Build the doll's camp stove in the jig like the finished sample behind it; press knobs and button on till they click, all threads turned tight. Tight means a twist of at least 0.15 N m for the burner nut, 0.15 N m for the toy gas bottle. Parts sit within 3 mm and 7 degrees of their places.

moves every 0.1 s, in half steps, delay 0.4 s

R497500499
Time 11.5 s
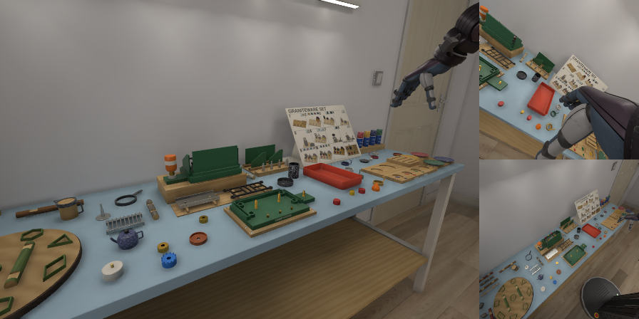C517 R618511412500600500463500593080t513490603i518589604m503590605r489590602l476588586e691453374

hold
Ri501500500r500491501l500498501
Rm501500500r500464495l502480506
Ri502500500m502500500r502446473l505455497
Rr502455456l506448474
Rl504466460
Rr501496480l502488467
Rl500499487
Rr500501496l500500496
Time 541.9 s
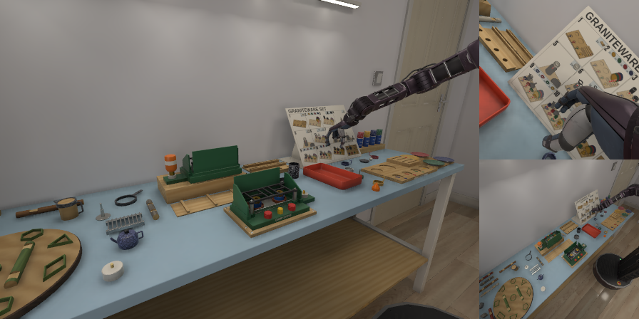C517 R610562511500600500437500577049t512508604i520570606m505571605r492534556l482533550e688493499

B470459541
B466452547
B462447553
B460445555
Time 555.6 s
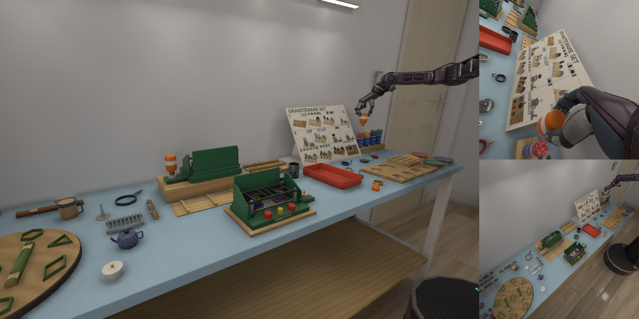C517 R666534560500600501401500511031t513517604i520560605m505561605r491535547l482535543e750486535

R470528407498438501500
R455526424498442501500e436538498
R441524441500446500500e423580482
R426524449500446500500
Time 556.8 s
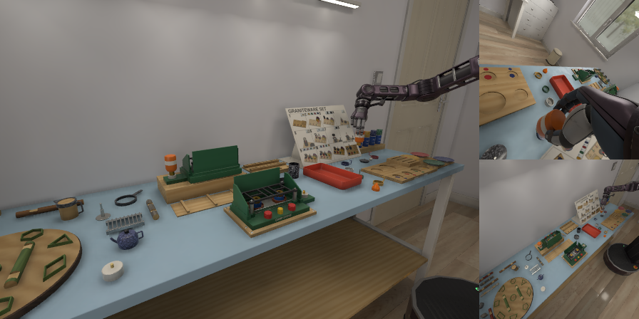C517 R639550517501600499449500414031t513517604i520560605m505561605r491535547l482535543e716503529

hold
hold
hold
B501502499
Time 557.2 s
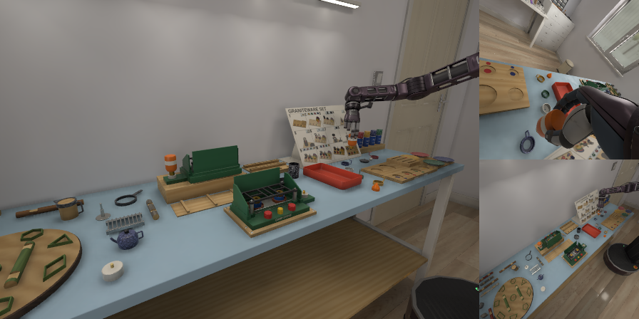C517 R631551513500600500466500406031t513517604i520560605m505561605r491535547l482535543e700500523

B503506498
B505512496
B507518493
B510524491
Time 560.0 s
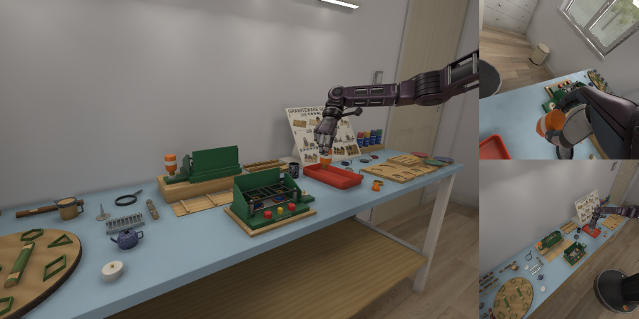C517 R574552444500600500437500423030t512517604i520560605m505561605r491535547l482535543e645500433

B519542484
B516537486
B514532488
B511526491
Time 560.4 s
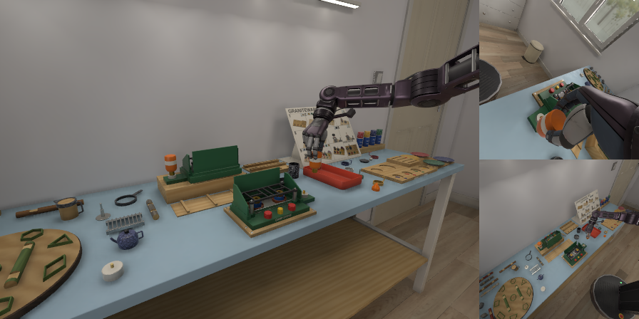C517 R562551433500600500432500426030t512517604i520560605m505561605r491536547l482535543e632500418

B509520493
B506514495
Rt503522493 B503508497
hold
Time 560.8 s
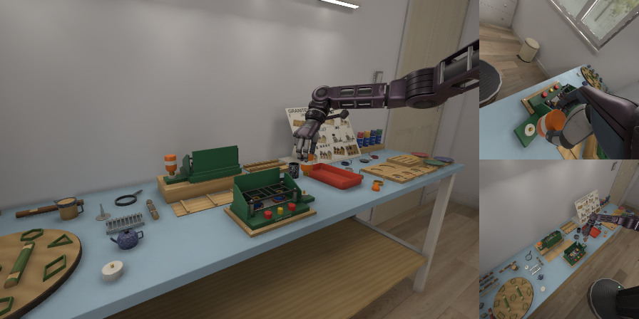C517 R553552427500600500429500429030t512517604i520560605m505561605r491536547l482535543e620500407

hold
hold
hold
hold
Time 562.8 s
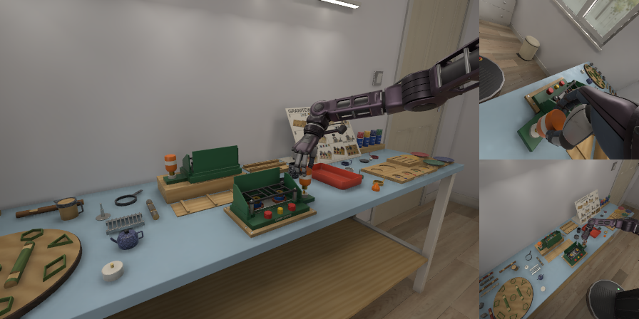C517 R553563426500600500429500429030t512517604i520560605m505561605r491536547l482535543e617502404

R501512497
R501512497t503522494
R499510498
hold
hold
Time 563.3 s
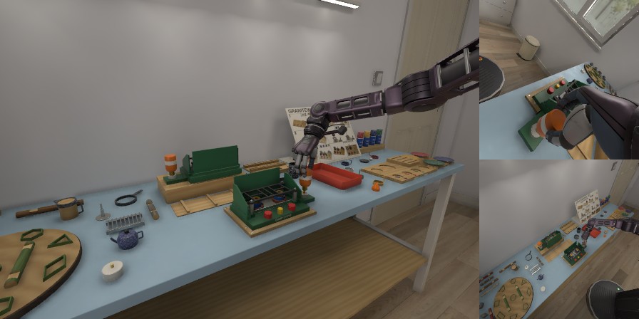C517 R553564426500600500429500429030t512517604i520560605m505561605r491536547l482535543e616502404

hold
R501502497
R501496497
R501490497
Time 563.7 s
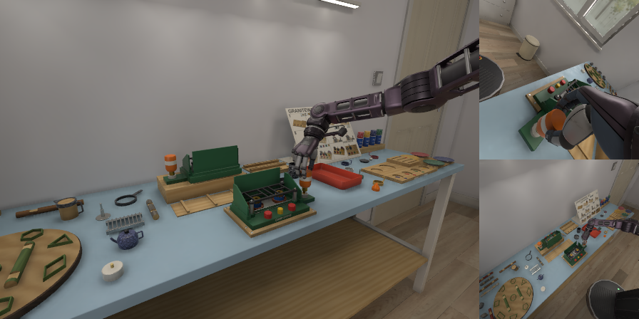C517 R553565426500600500429500429030t513517604i520560605m505560605r491536547l482535543e615503403

R499486498
R499486498
hold
R501496497
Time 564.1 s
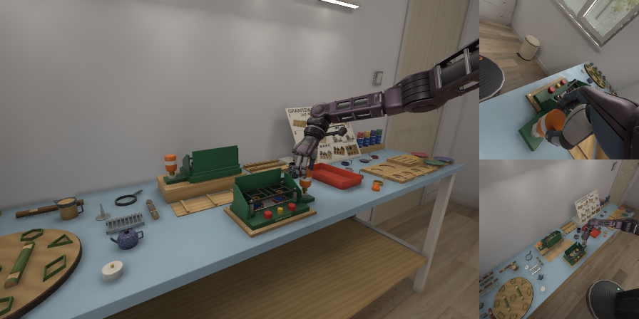C517 R554564426500600500429500429030t513517604i520560605m505560605r491536547l482535543e616503403

hold
hold
hold
hold
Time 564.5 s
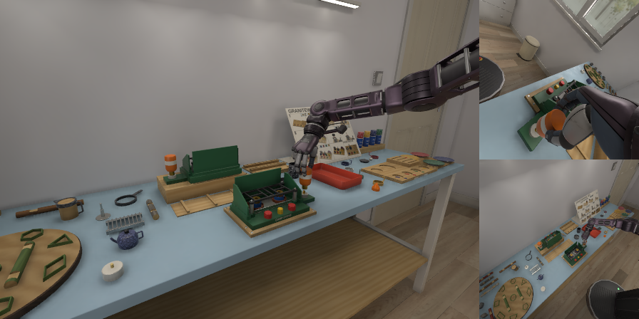C517 R553563426500600500429500429030t513517604i520560605m505561605r491536547l482535543e616502404

R501502497
R501504497
R498510497
R498512497
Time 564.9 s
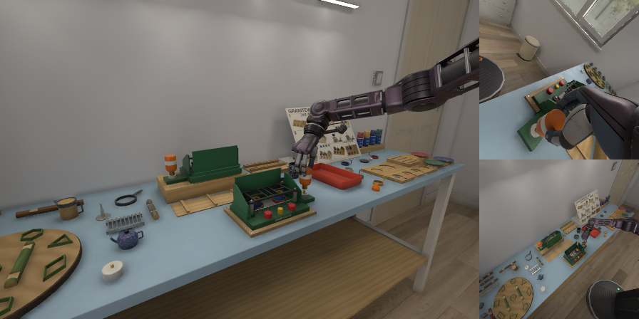C517 R553563426500600500429500429030t513517604i520560605m505561605r491536547l482535543e617502404

R498514497
R501510497
R501506497
hold
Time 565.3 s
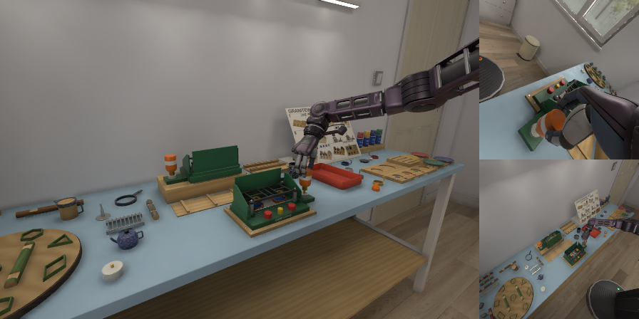C517 R553564426500600500429500429030t513517604i520560605m505561605r491536547l482535543e616503403

hold
hold
hold
R502500499
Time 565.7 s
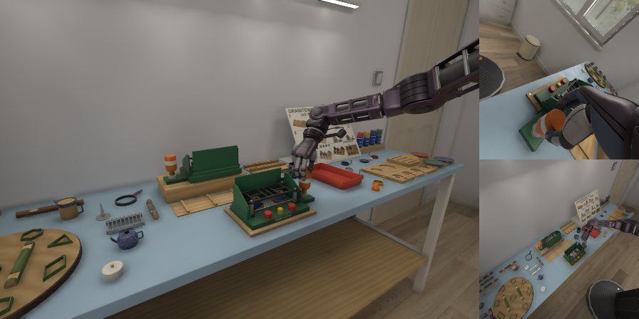C517 R553566426500600500429500429030t513517604i520560605m505561605r491536547l482535543e615503403

hold
hold
R502502499502548499500
R502502499502592499500
R503502498500612500500e606490503
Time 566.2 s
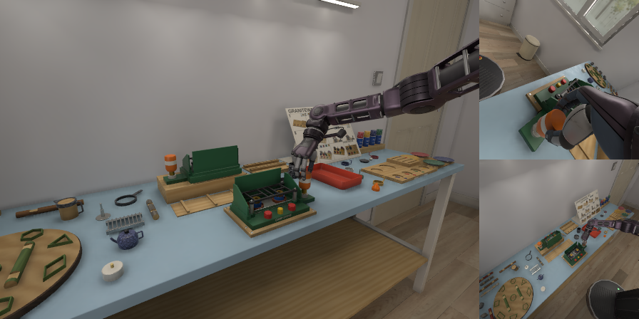C517 R553566426500600500429500429030t513517604i520560605m505561605r491536547l482535543e615503403

R502502499500604500500
R502502499500596500500
R499502496500594500500e544504490
R499502496499592503500e532538473
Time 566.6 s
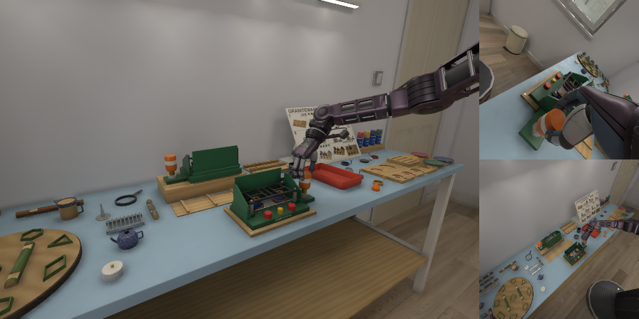C517 R553566426501600501409501458030t513517604i520560605m505561605r491536547l482535543e628503403

R499502496499598503500e516566460
R501502497500612500500
R499502498500626500500t501512498i499493499m500494499
R500502500502632499500t500501500i500499500m500499500
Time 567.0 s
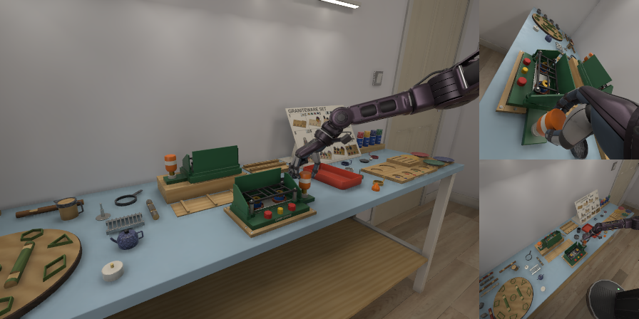C517 R553566426501600500401501511030t513517604i520561605m505561605r491536547l482535543e635501403

R501502497503612501500t500498500i500502500m500502500
R501502497502568499500t500497500i500504500m500504500
R501500497500506500500t500496500i500505500m500505500
R500498500500440500500
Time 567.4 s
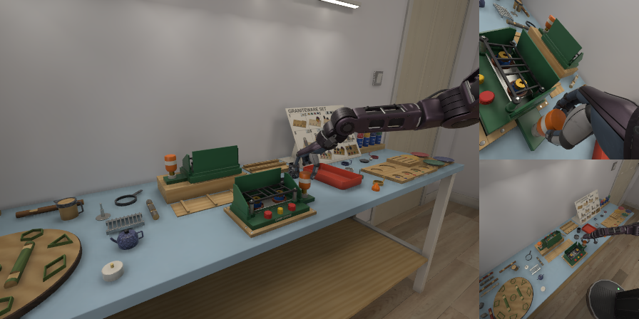C517 R553566426501600499430501572031t513517604i520561605m505561605r491536547l482535543e635513396

R502496499500394500500m500501500r500499502l500499501
R502496496500374500500r500499503l500498504
R502496496500374500500i499500500r500497504l500499503e537422547
R499496498499386503500m500501500r500499505
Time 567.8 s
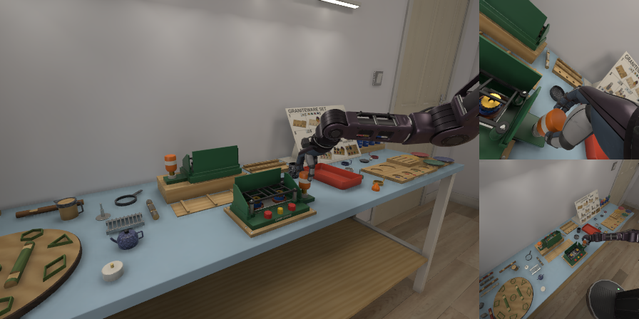C517 R553566426500600499471501596038t512514604i521564605m505565605r491536547l482535543e627521391

R499496503499398503500m500501500l501499503
R499496503499404503500r500501503
R498496501501402502500r500500502
R498498497501398502500t500505500i500495500m500495500r500500502l500500502
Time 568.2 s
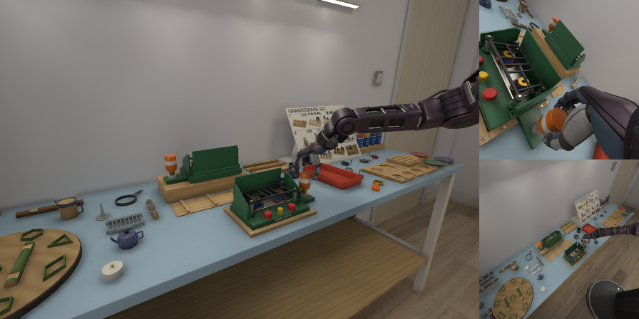C517 R553566426502600499415502553042t512512604i520566605m505566605r492534550l482533546e637510398

R498498497500386500500
R497498495498388501500t500505500i501500500m500495500e391494504
R498496494498422501500t500504500i500501500m500501500
R501496497501474502500t500499500i500499500m501500500
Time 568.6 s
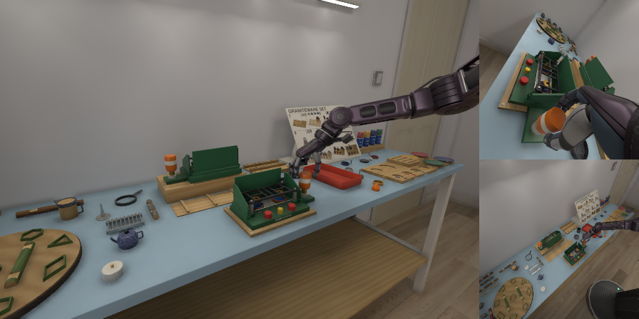C517 R554566426501600500400501492042t512512604i520566605m505567605r492534554l482533548e633504402

R503498498502542499500t500509499i499493499m500496499r500500499l500500499
R504500499502592499500t501517496i499489498m500491497r500500497l501500498
R503500498502610499500t502522494i499488497m499489496
R502498499501608502500m500489497l501500498e582480503
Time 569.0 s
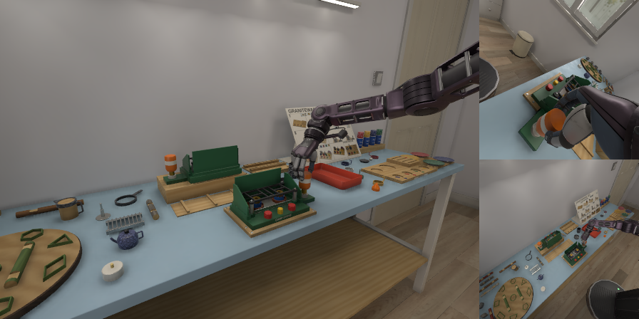C517 R553566426500600499428500431036t513515604i520565606m505563605r492534556l482533550e616504403

R501498497501598502500t503520495i499487498m500488497r500500498l501500498e558486499
R499498496499596503500r500500498e544510487
R498498494499596503500r500500498l500500498e529548468
R499500496500606500500t503521494i498488497r500500498l500500498
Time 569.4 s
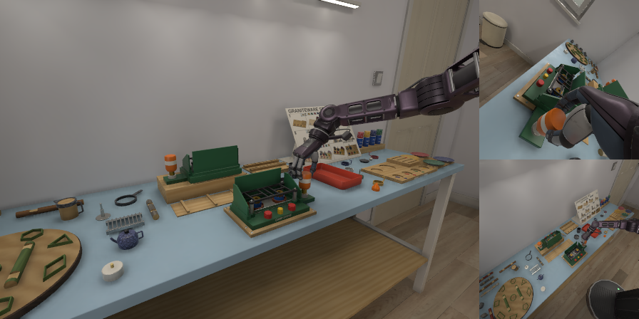C517 R553566426501600500403501476031t512518604i520562605m505562605r492534553l483533548e631503403

R501500497500618500500t503519495i498490497m500490497e488578450
R499498498503628501500t501509498i499495499m500496499l501500500
R499498498503630501500t500499500i500501500m500501500r500500501l500500501
R499498498503600501500t500498500i500503500m500503500
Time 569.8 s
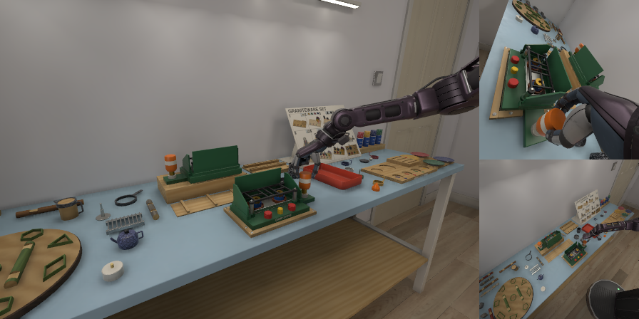C517 R553566426501600499404501529031t512518604i521561606m505561605r492534551l483533546e637505401

R499498498503554501500t500496500i500505500m500505500l500500501
R500500500502484499500t501495500i500505500m500505500r500500502l500500501
R502500499502424499500t501496500i500503500m500503500l500500501
R502500499500386500500t501498500l500499502
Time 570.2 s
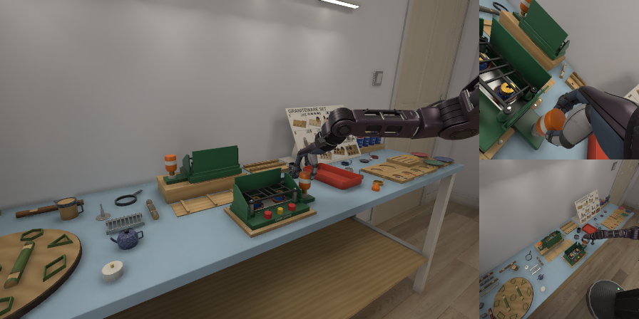C517 R553566426500600499452501588032t512517604i520562605m505562605r492534550l483533545e631519391

R502498496500372500500r500500502l500500501
R501496497500376500500t500501500i499499500m500499500l500500501e529418553
R500496500501386502500r500500502l500500501
R499496503499398503500
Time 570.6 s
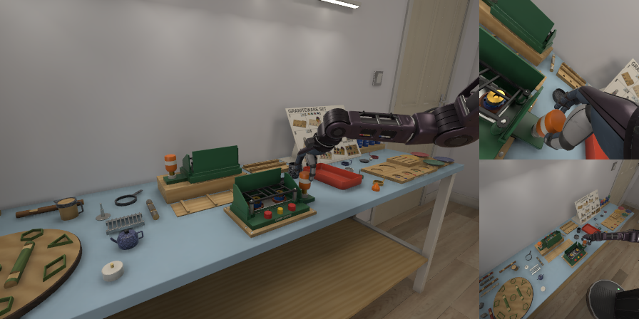C517 R553566426500600500456501590043t512512604i521567605m505567605r492533552l482533546e630521391

R499498503498398501500l500500502
R498496501498398501500t500501500i500499500m500499500
R497496499501390502500t500505500i500495500m500495500
R497498495499380503500
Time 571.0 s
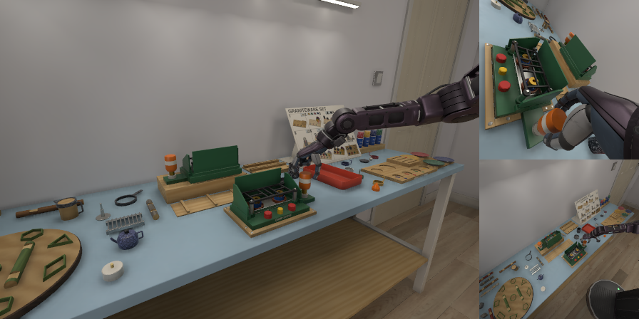C517 R553566426502600500403501524042t513512604i520567605m505567605r492533554l482532548e636506401

R498498494499400503500t500505500i501500500m500495500
R499496496498442501500t500504500i500501500m500501500e439486503
R503498498502510499500i500497500m500499500
R503500498502570499500t500512498i499492499m500495499r500501499l501501499
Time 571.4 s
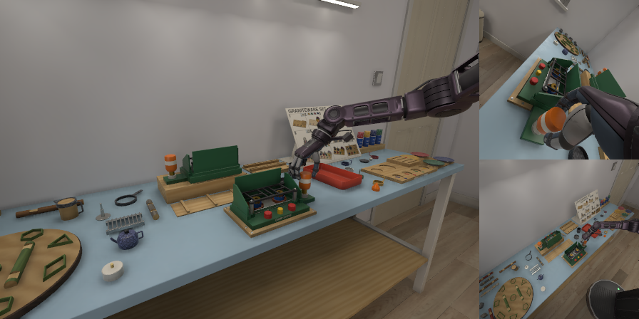C517 R553566427501600500409501459038t513514604i520565605m505564605r492533555l482532550e623506402

R503500498502606499500t501520495i499488498m500489497r500500497l501500498
R503498498500610500500t503521494i499489497m499489496
R501498497500606500500t504522494i499487497m499487496r500500498l500500498
R499498496501600502500r500500498l500500498e553504488
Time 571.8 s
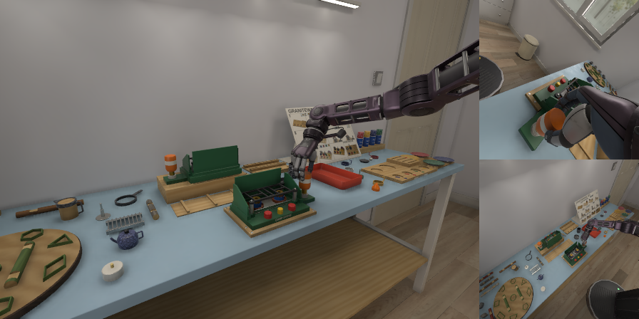C517 R553566426500600500426500433035t513516605i520565606m505563605r492533555l482532550e616505402

R498498494501600502500t503521494r500500498e537536472
R498498494501604502500m500489497r500500498l501501498
R498498497501616502500e495572453
R499498498501626502500t502512497i499493499m500494498l500500499
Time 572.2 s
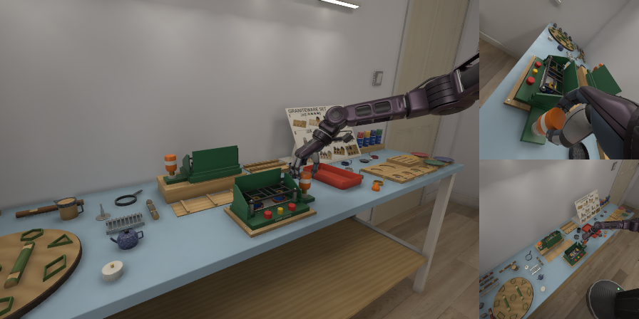C517 R553566426502600500400502493031t512519604i520563605m505562605r492533552l483533548e633504402

R497498499503632501500t500501500i500499500m500499500r500500501l500499501
R497498499503610501500t500498500i500502500m500502500
R499496498503568501500t500497500i500504500m500504500
R500498500503506501500t501497500i500505500m500505500
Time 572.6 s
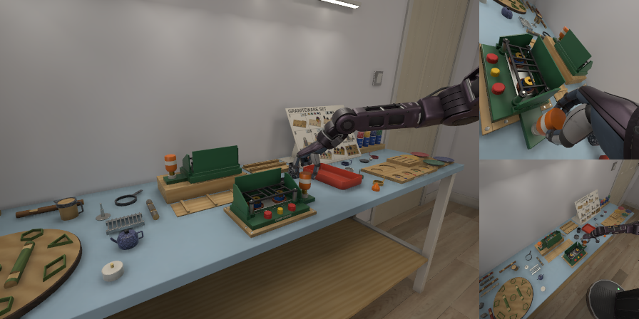C517 R553566426501600499417502556030t512518604i520562605m504561605r492534550l483534545e637512397

R500498500502440499500i500503500
R502500499501394497500i500501500m500502500e564440544
R502500499499374498500t501498500
R501498497498374501500t501499500r500500501l500500501
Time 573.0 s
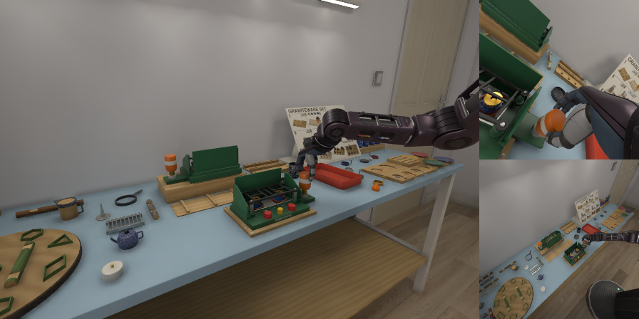C517 R553566426500600500473500596037t511514604i520564605m504564605r492533551l482533546e627523388

R499496498499384503500r500500502
R500496500499396503500m501500500r499501503l500500501
R501498502501398502500l500500501
R499498503501398502500r500500502l500500501
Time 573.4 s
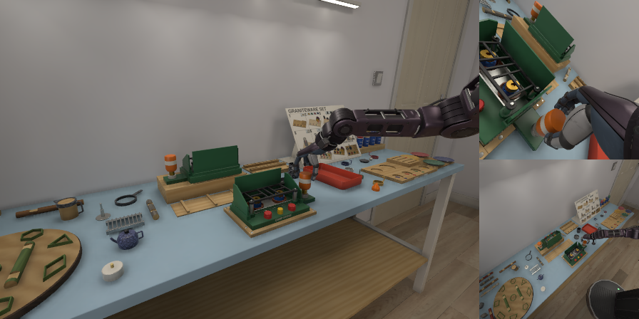C517 R553567426502600500428501569041t512512605i520566605m504566605r492533551l482533546e635515394

R497498499500392500500t500505500i499495500m500495500r500500502l500500502
R496498498498382501500l500500502
R497496495498390501500t500505500i499500500m500495500e392488508
R499496496499430503500t500505500i500501500m500501500
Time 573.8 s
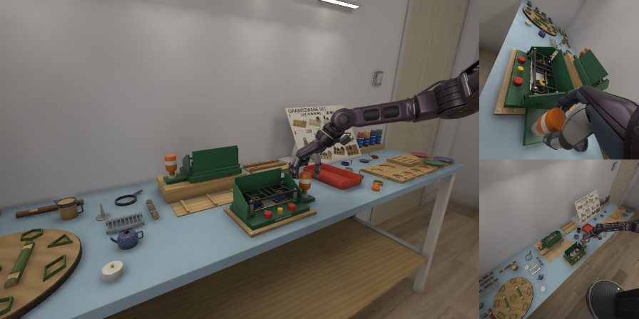C517 R554567426501600500400501498042t513512605i520566605m505566605r491534554l482533548e633506401

Rt500502500i500499500m500499500
Rt500511498i500493499m500495498r500500498l500500499
Rt500513497i500492499m500492498l501500498
R501498497502502499500t501514497i499492499m500492498r500500497
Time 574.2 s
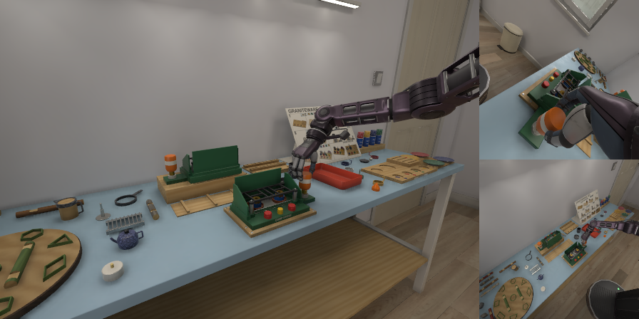C517 R553567426500600500421500439035t513516605i520564605m505562605r492534556l482533550e618506402

R501498497502536499500t501515497i499492499m500492498l501501498
R502500499502582499500t501516496i499491499m500491498r500500498l501500498
R503498498500610500500t501517496r500500498
R503498498500610500500t502519495i499490498m500490497r500500498l500500498
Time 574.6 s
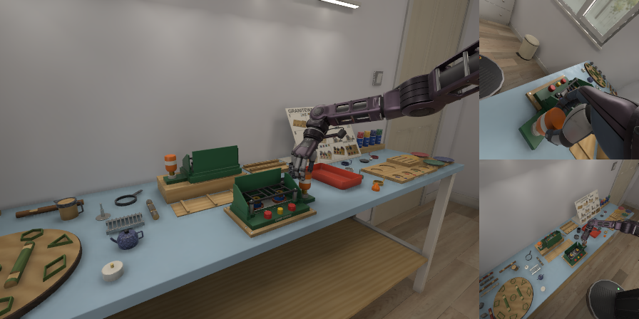C517 R553566426500600500429500430032t513518604i520563605m505562605r492534554l482533549e615505402

R501500497498602501500t502522493i499488497m500488496r500500498l500500498
R499500496501598502500r500500498e546510486
R498500494501598502500r500500498l500501498e530540470
R497500495501606502500t503522494r500500498
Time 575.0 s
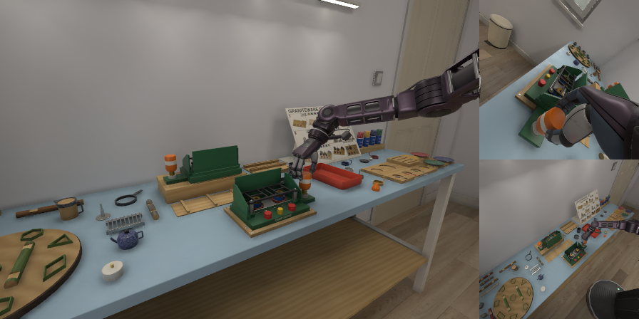C517 R553566426501600501407501464031t513518604i520563606m505562605r492534552l483533547e627505402

R499498498501618502500t504521494i498490498m499489497
R497498499501628502500t502511498i499495499m500495499
R497498499500632500500t500500499i500501500m500501500r500500501l500499501
R497498499500606500500t499498500i501503500m501503500
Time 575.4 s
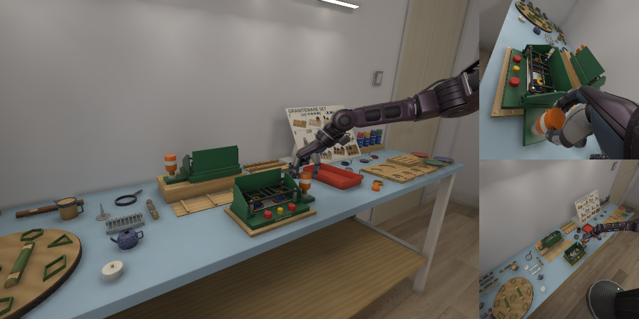C517 R554566426501600500406501535031t511518604i520562605m506561605r492534549l482533544e637510398

R499498498502558499500t500497500i500505500m500505500
R500500500502490499500t501497500
R502500499501430497500i500501500
R502500499499388498500
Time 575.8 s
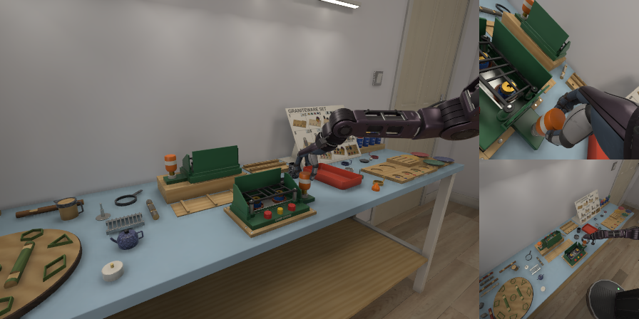C517 R553566426500600499450500587032t512517604i520562605m505561605r492534549l482534544e632520391

R502498496499372498500t500498500r500500501l500500501
R501498497498374501500t500499500r500500503
R500498500499388503500i499500500r500500503l500501503e509432545
R499498503499398503500t501500500i499501500r500500503l500500503
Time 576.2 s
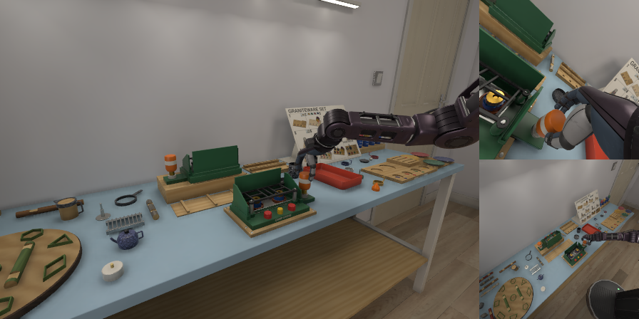C517 R553566426500600500457500590040t512513604i520567605m505566605r492534550l482533545e630521390

R499496503500400500500r500500503
R500496500500398500500r500500502
R498498497498390501500t500505500i500495500m500495500r500500502l501500502
R498498497498380501500i500495500
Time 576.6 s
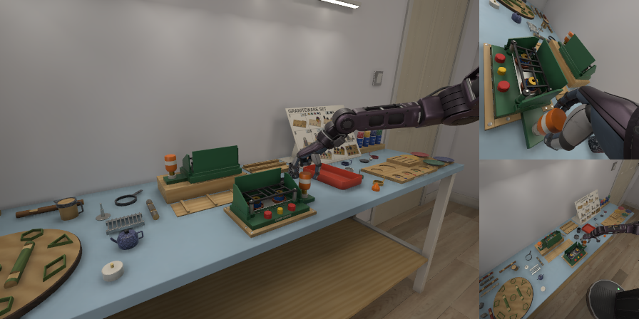C517 R553567426501600500406501533041t512512604i520566605m505566605r492534552l482533546e637508399

R497498495499398503500t500505500i500501500m500499500
R499496496501440502500t500504500i500502500m500501500l500500501
R502498496500502500500t501500500i500499500m500499499e505492504
R503498498502566499500t500508499i500494500m500494499r500500499l500500499
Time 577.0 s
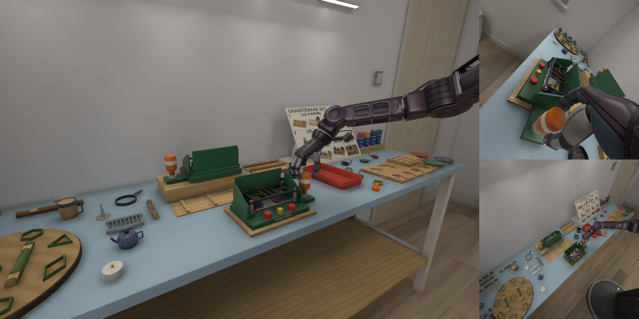C517 R554566426501600500405501469041t513513604i520567605m505566605r492534555l482533548e628506402

R503500498502604499500t501517496i499490498m500490497r500500497l500500498
R503498498500612500500t502522494i499489498m500488497
R501498497501606502500i499489498l501500498
R499498496501602502500i499488498m499487496r500500498l501500498e554506487
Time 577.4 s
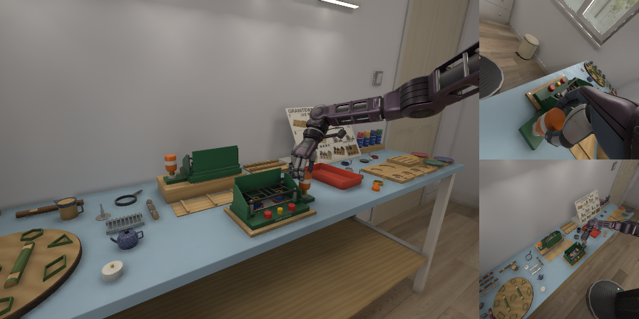C517 R553566426500600500423500436035t513516604i520565605m505564605r492534556l482533550e620505402

R498498494501602502500r500500498e537538470
R497498495499608503500r500500498l500500498e517564457
R499498498501616502500t503521494r500500498l500500498
R499498498501626502500t502512497i499494499m500494498r500500499l500500499
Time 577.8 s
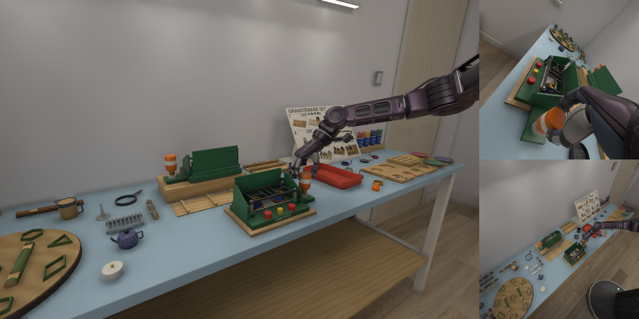C517 R553567426502600500400502492031t512519604i520563605m506562605r492534553l482533548e633504402

R497498499503632501500t500501500i500499500m500499500r500500501l500500501
R497496499503612501500t500498500i500502500m500502500
R499496498503568501500t500497500i500505500m500505500
R500498500502506499500t501498500i500505500e498496501
